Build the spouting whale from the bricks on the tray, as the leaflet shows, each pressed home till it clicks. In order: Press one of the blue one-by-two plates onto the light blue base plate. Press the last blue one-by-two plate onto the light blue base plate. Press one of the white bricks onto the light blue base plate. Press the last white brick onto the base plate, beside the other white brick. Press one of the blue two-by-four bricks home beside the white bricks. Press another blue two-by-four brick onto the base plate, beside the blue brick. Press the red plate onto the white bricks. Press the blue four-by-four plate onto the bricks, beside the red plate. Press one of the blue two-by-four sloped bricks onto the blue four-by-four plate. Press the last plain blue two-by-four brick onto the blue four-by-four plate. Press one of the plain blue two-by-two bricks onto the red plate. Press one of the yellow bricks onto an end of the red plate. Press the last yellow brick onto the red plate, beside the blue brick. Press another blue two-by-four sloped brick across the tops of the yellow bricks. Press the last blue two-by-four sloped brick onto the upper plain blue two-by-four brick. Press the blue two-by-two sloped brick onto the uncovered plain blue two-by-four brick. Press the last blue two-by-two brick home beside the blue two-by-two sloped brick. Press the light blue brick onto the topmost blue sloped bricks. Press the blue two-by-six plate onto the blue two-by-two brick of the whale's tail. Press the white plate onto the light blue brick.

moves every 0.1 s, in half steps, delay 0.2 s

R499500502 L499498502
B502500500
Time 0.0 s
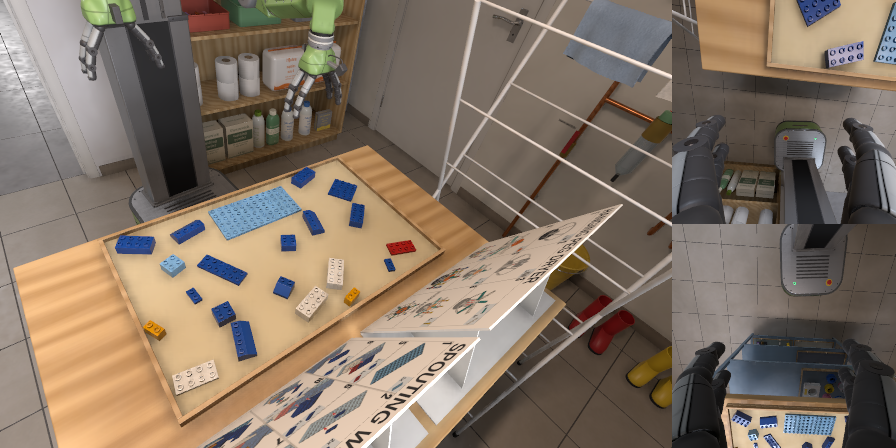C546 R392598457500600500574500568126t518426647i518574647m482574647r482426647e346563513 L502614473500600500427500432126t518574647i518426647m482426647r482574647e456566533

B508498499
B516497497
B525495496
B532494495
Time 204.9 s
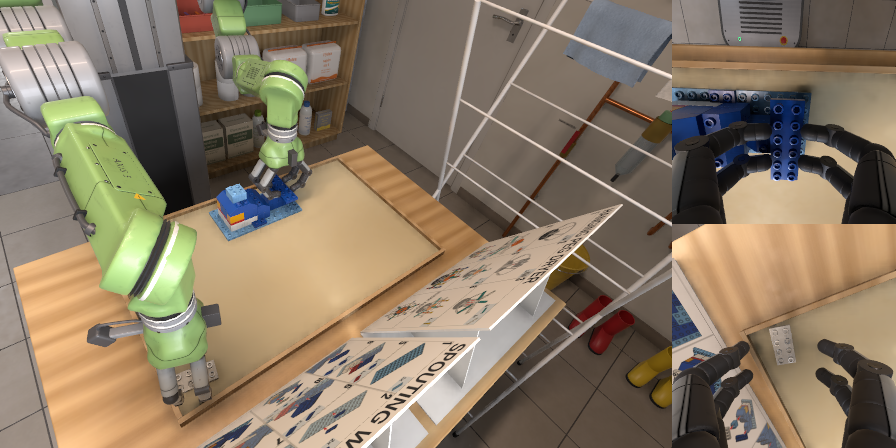C546 R465634305500600500469500595075t519454647i518546647m482546646r482454647e418563364 L488638409501600498579500562027t518523628i518481627m482480627r482523628e453592477

L499498502
hold
hold
hold
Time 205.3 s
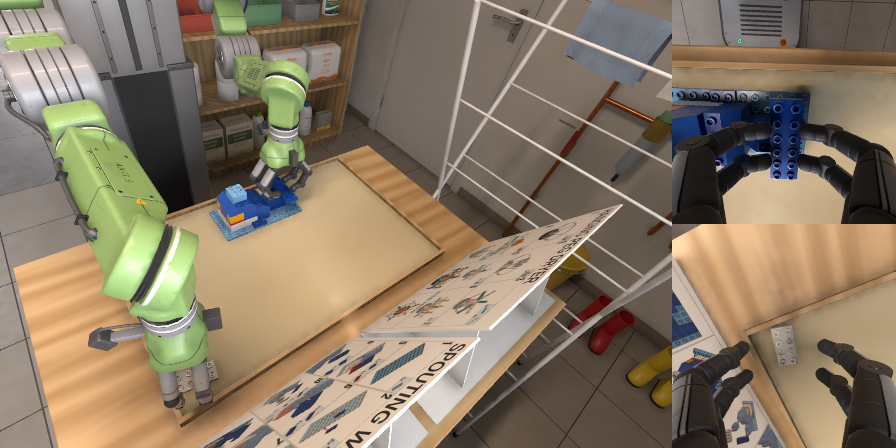C546 R465634304500600500469500595075t519454647i518546647m482546646r482454647e418563364 L488638409500600500579500562026t518522629i518480628m482480629r482522629e453592477

R494508511500490500500 Lt500495498i500509496m500509496r500490496
R490522520500482500500 L498500503t500498499i500503499m500503499r500496499
R487530523500478500500 Lt500501500i500499500m500499500r500501500
R487528520500480500500 L499496504t500502500
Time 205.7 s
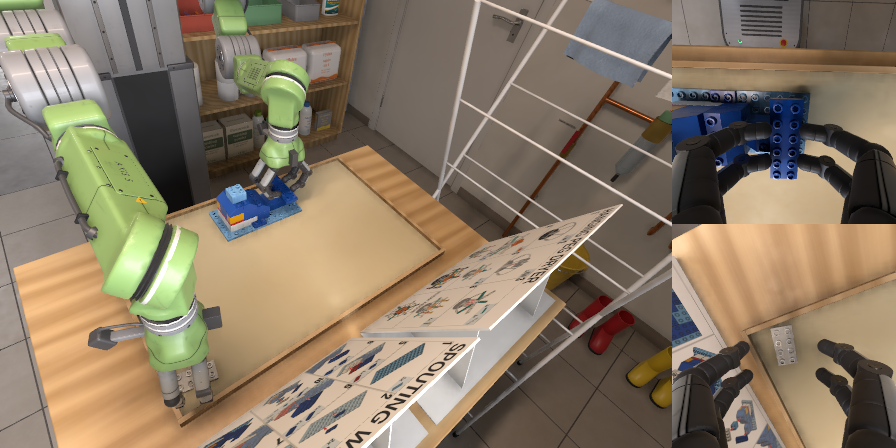C546 R465636305500600500465500593075t519454647i518546647m482546646r482454647e416565366 L488637409500600500579500562026t518522629i518480629m482480629r482522629e453592477

R492522514500488500500 L502482504t500503500i500498500m500498500r500502500
R498518506 L508466503t500503500i500497500m500497500r500503500
R499518502 L526466505t500503500i500496500m500496500
R499516502 L548476509t500502501i500496501m500496501r500502501
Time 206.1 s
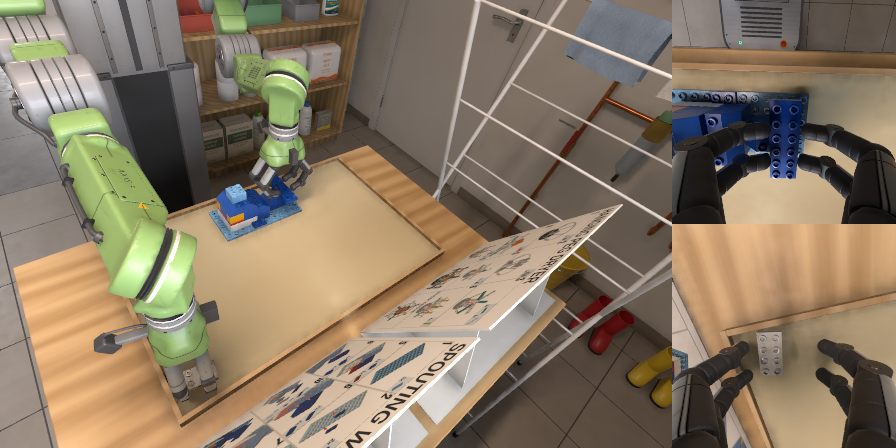C546 R463641308500600500454500589075t519454647i518546647m482546646r482454647e415569368 L488635410500600500579500562030t518525629i518479629m482479629r482523629e453590476

R495510506 L573482513t500501501r500502501
R492502514 L594484519i500498501m500498501
R487500523 L607486522m500499501
R486498527 L614488522i500499501
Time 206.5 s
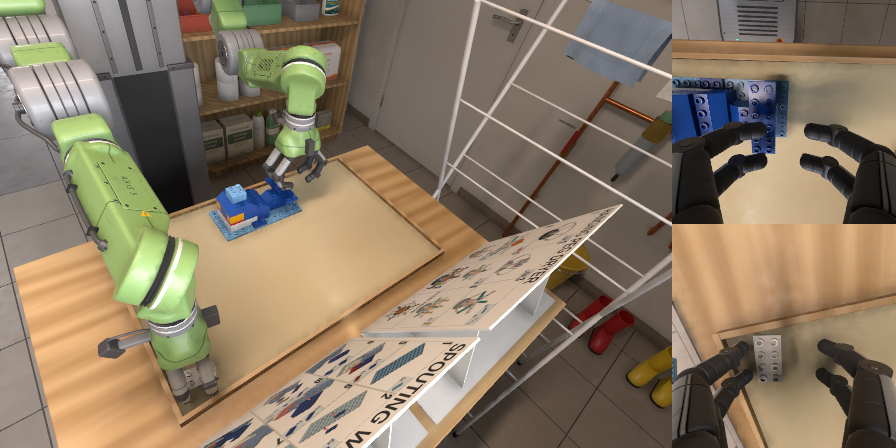C546 R462644309500600500454500589075t519454647i518546647m482546646r482454647e414571369 L501630412499600500579501562036t518527630i518475630m482475630r482526630e458586472

R485498529 L617492522
R485498529 L614494522
R487500523 L603494521
R491498515 L585496517
